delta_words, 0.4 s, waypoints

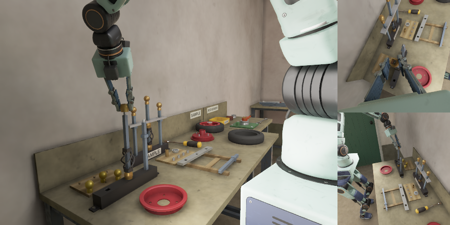R -146 75 699, 2 82 57, 100 -1 -3, 27. Base. Camera 369, 0 15 99, 100 3 0

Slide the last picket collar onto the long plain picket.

R left 1 down 10 close 27 B500500500
